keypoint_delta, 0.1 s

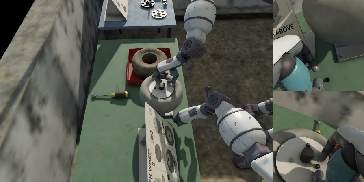R 114 872 714, -3 99 -14, -97 1 24, 11, tips 24 36 133, 26 81 135, 9 55 92. L 214 1009 547, -3 99 13, 97 0 24, 6, tips 24 -39 133, 26 -77 136, 8 -54 93. Base. Camera 1043, -4 80 60, 100 4 0

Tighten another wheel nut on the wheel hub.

R500500500495500501504500499t500500500i500500500m500500501 L500500500504500501496500499t500500500i500500500m500500500 B500500500
